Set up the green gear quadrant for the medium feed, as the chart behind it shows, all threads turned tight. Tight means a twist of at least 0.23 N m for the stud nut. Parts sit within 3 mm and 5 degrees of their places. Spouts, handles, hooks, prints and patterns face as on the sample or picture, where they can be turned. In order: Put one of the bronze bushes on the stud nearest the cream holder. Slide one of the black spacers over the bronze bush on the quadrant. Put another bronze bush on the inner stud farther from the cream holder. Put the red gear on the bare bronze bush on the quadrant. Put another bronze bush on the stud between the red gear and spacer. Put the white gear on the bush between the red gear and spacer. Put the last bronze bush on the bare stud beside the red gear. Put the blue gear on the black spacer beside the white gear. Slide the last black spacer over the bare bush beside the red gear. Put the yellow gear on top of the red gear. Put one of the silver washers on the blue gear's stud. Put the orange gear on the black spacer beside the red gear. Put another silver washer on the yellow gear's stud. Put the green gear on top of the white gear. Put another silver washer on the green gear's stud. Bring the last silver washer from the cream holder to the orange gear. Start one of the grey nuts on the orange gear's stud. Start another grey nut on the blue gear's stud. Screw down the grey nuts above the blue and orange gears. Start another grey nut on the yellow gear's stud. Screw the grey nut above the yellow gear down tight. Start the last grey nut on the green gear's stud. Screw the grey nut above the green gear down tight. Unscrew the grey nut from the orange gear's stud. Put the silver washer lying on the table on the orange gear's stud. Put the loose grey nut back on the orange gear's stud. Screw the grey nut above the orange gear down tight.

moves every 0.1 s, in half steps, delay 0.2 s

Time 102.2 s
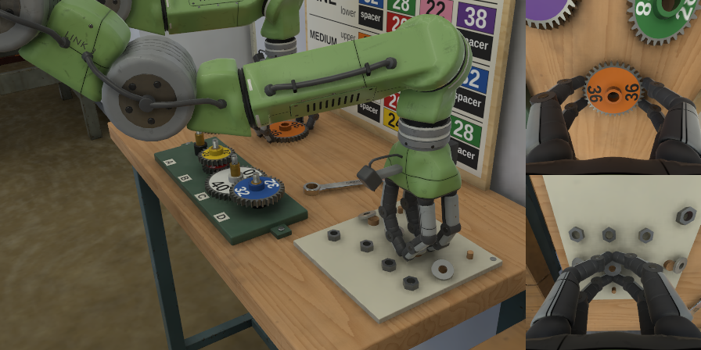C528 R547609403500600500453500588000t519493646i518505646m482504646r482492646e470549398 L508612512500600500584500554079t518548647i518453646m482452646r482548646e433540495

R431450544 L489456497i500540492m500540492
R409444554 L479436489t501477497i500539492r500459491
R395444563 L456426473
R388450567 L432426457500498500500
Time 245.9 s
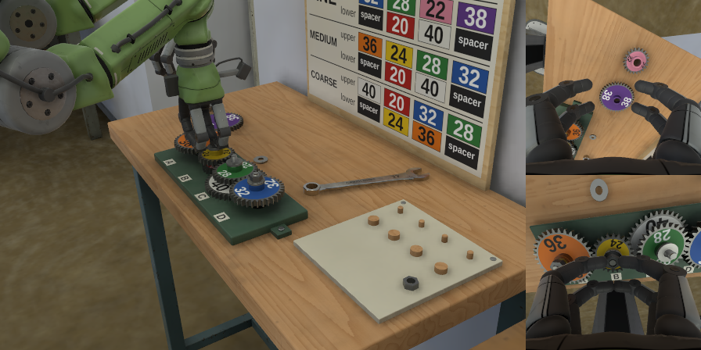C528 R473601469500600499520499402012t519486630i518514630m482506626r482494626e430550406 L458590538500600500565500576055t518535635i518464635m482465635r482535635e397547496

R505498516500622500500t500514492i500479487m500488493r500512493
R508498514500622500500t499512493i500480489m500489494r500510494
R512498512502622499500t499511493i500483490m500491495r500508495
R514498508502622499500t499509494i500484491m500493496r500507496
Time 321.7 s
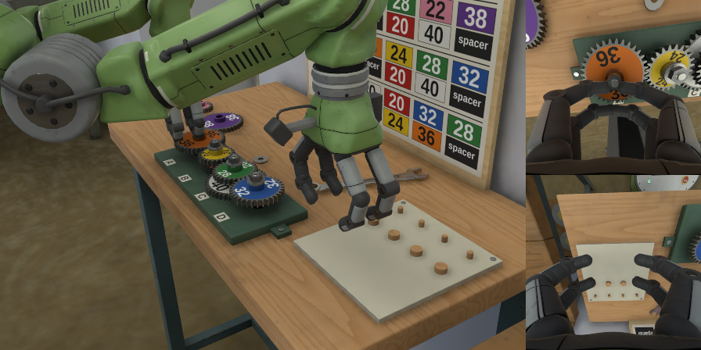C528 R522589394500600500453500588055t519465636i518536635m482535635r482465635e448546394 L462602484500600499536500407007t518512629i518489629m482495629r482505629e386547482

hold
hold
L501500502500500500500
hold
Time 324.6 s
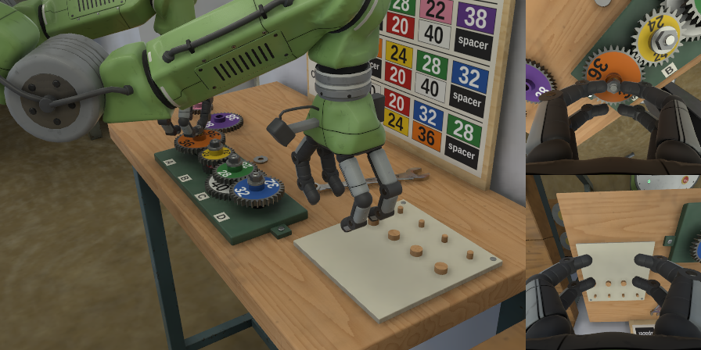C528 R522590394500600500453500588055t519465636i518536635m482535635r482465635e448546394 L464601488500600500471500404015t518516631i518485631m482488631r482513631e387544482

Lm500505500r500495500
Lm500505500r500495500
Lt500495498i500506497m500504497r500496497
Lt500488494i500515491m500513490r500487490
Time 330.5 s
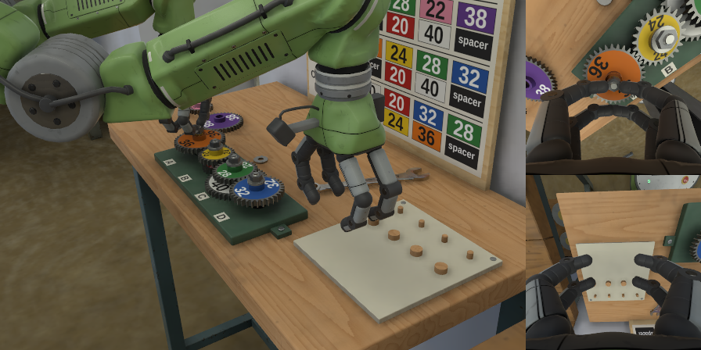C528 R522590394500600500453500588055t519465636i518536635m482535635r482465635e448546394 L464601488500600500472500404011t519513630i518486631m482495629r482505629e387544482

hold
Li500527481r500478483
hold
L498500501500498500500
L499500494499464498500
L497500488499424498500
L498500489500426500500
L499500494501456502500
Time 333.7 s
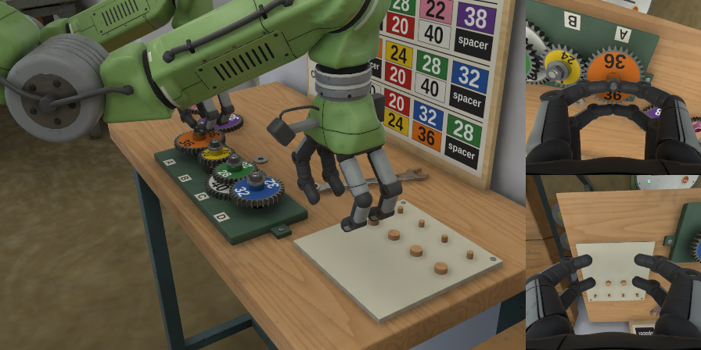C528 R522590394500600500453500588055t519465636i518536635m482535635r482465635e448546394 L471600490500600500420500561012t519514630i518486631m482494630r482506630e396557483

L477502504500374500500i499507498
L477502500500374500500i499506498m500504498
L479502496500378500500i499506498r500496498
L483502494500396500500t500497499i499506498
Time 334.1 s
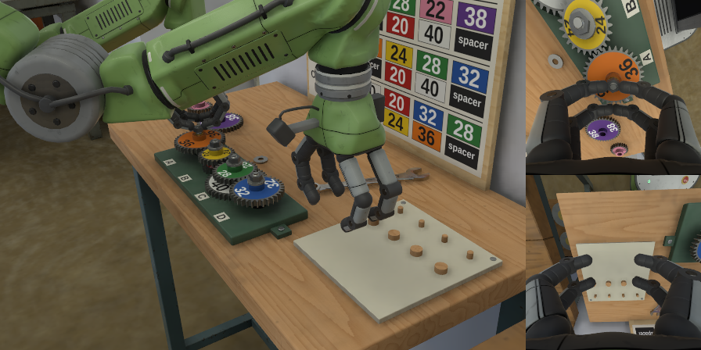C528 R522590394500600500453500588055t519465636i518536635m482535635r482465635e448546394 L467600491500600499403500477012t519513630i518485631m482494630r482506630e393559483

L487502494501420502500i499506498
L491502496501454502500i499506498
Li499506497
Li498506497
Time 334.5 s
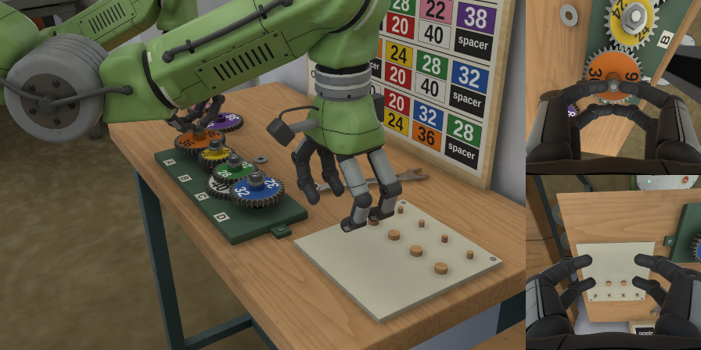C528 R522590394500600500453500588055t519465636i518536635m482535635r482465635e448546394 L465600489500600500432500427012t519513630i518485631m482494630r482506630e392561483

Li498505498m500503498r500497498
L498498501500500500500i498505498
Li498505498
Li498505497
Li498506497
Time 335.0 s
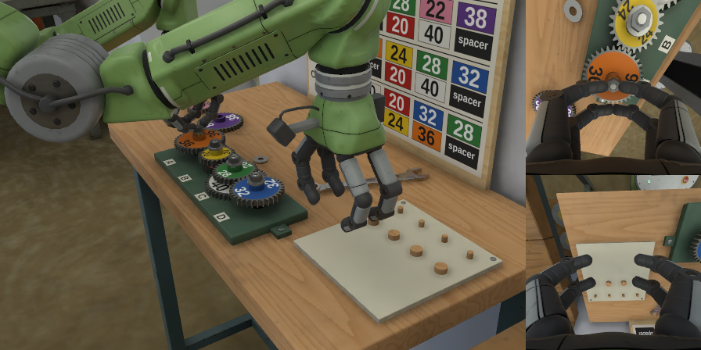C528 R522590394500600500453500588055t519465636i518536635m482535635r482465635e448546394 L465600489500600500433500426012t519514631i518486631m482494630r482506630e392561483

Lt500497499i498505498r500497499
L497502502500504500500t500499499i499502499m500501499r500499499
L497504502500508500500t500501500i500499500m500499500r500501500
L498504504500522500500m500499500
L500504504500538500500t500502500i500498500m500498500r500502500
L506502506500570500500t500503500i500497500m500498500r500502500
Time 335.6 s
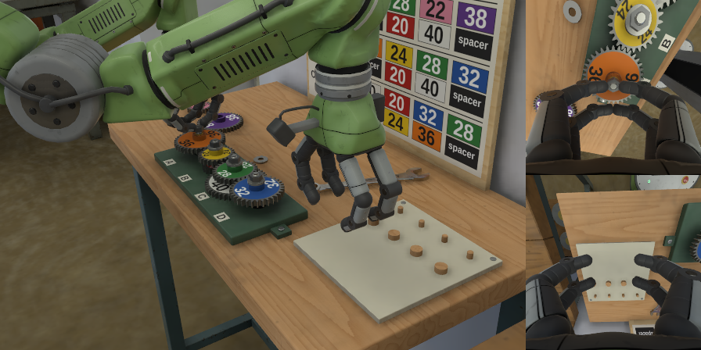C528 R522590394500600500453500588055t519465636i518536635m482535635r482465635e448546394 L465600490500600500430500429013t519514630i518485631m482493630r482507630e392560483

L511500507500602500500t500505500i500495500m500495500r500505500
L516498507502622499500t500505500i500494500m500490500r500510500
L517498501502626499500t500502500
L517498497500626500500i500499500
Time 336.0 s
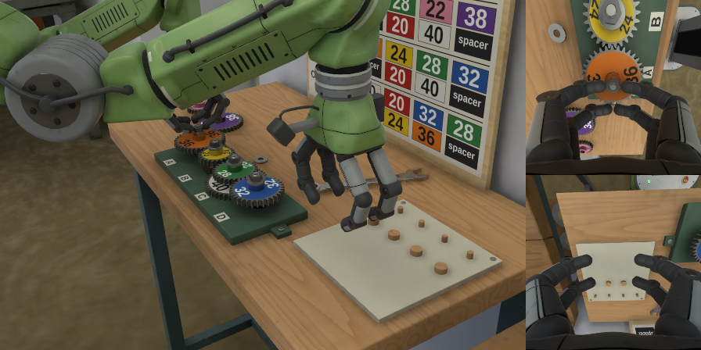C528 R522590394500600500453500588055t519465636i518536635m482535635r482465635e448546394 L467601491500600500403500477021t519518631i518481631m482490630r482510630e394559483

L516498492500628500500t500499500i500502500
L514498489500628500500i500504499
L511498487500628500500i500503500
L507498484500626500500
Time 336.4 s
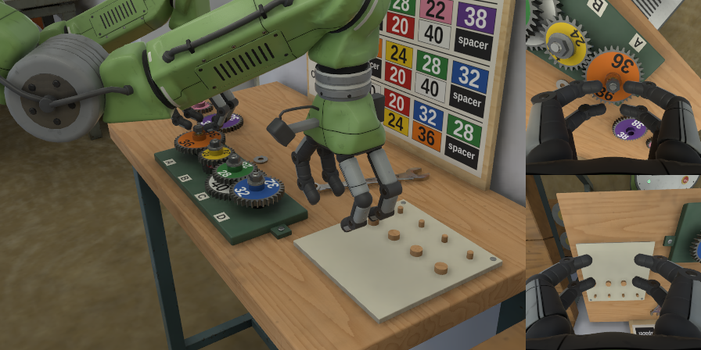C528 R522590394500600500453500588055t519465636i518536635m482535635r482465635e448546394 L471601490500600500422500562024t519519631i518479631m482482630r482518630e397557483

L503500482499626498500
L499498482499626498500
L493498481500626500500
L490500483500626500500
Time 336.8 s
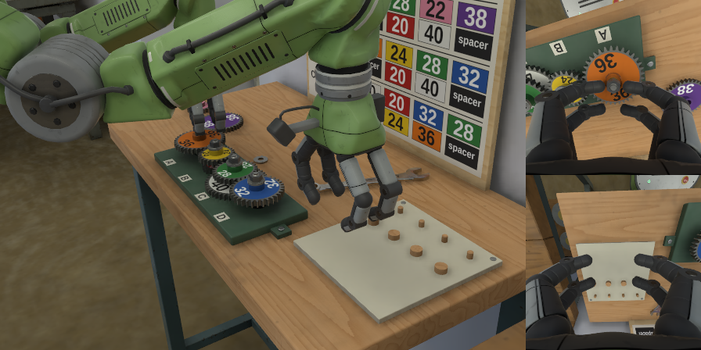C528 R522590394500600500453500588055t519465636i518536635m482535635r482465635e448546394 L473601486500600500500500600022t519519631i518481631m482482630r482518630e397555482

L486500485500626500500
L484498489500626500500
L480498491500626500500
L478500494500628500500
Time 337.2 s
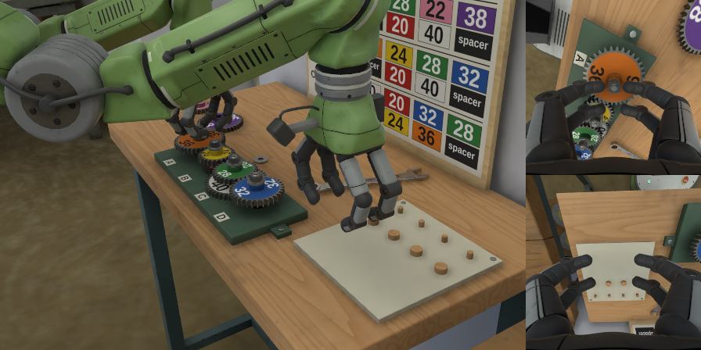C528 R522590394500600500453500588055t519465636i518536635m482535635r482465635e448546394 L471601483500600500578500563022t519519631i518482631m482482630r482518630e395553482

L478500499500628500500
L479500503500626500500
L481498507500626500500
L481500511500626500500
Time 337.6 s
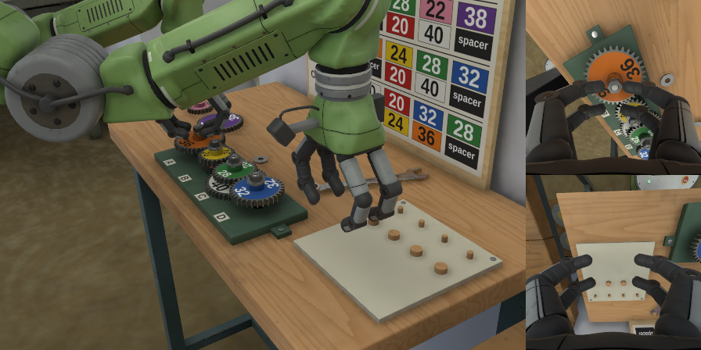C528 R522590394500600500453500588055t519465636i518536635m482535635r482465635e448546394 L467601482500600500598500478022t519519631i518482631m482482630r482518630e391550482

L486498515500626500500
L489500516500614500500
L492498514500600500500
L493500509500564500500
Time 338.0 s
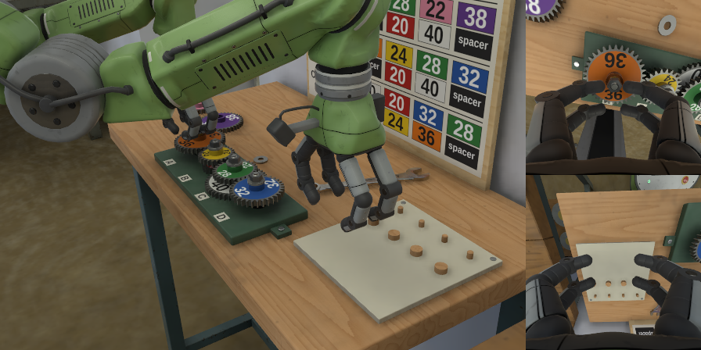C528 R522590394500600500453500588055t519465636i518536635m482535635r482465635e448546394 L464601485500600500545500411022t519519631i518482631m482482630r482518630e388548482

L496500505500528500500
hold
hold
L499498498500496500500t500498500i500502500m500501500r500499500
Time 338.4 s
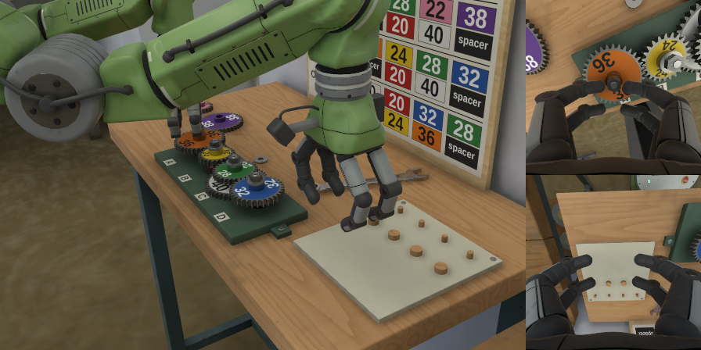C528 R522590394500600500453500588055t519465636i518536635m482535635r482465635e448546394 L463601486500600500508500400022t519519631i518482631m482482630r482518630e387547482

L499498498500492500500t500495500i500505500m500505500r500496500
L499498498500484500500i500505500
L498498497500472500500t500496500i500505500m500505500r500496500
L500498493499450498500t500501500i500500499m500505500r500496501
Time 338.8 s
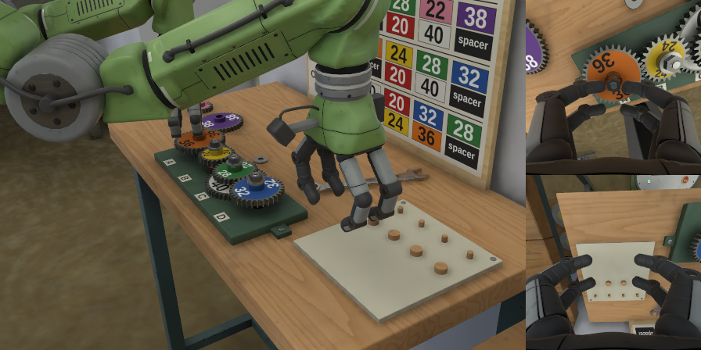C528 R522590394500600500453500588055t519465636i518536635m482535635r482465635e448546394 L464601486500600500512500401016t519516631i518484631m482484630r482516630e387547482

L503500489499428498500i500500499r500496500
L504500488500404500500t500495496i500511494m500508495r500492495
L509500488500386500500t500487492i500520488m500516488r500484488
L513500490500378500500t500483489i500525483m500520484r500480484
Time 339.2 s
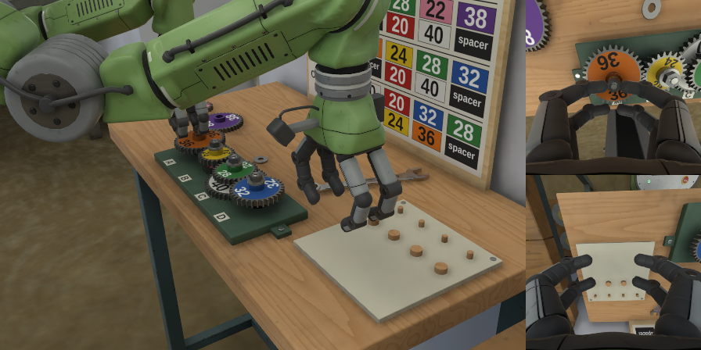C528 R522590394500600500453500588055t519465636i518536635m482535635r482465635e448546394 L464601484500600500550500413016t519516631i518484631m482489630r482512631e388549482

L516500492500376500500t500484490i500524485m500515490r500485490
L517498497500376500500t499483490r500485491
R498498501 L517498501500376500500t499484491i500523486m500514492r500487493
L516500507500378500500t499485491i500522486m500513492r500488493
